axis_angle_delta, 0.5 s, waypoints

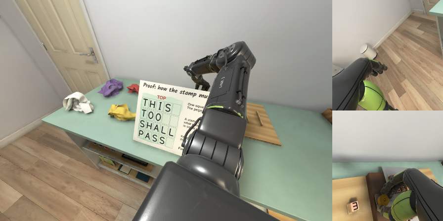R 195 -801 57, 0 0 -100, -59 -81 0, 20, tips 14 27 125, 25 62 126, 6 62 125, -10 40 57, -21 41 52. L 525 267 245, 0 0 -100, -100 0 0, 96, tips 15 12 123, 21 -106 124, 4 -106 125, -13 -107 122, -28 -104 102. Base. Head -60 40. Camera 63 -76 486, 38 -66 -65, -87 -50 0

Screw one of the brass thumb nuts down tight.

right position: 0.1 0.0 0.3; rotation: 0.01 -0.01 1.00 41.6; gripper: 3.3; thumb: 0.1 -0.5 0.0; index: -0.1 0.8 -0.1; middle: 0.0 0.8 0.0; ring: 0.0 0.0 0.8; little: 0.1 -0.2 0.7
left position: -0.1 0.0 0.0
base: 0.0 0.0 0.0
head: 0.1 -0.1
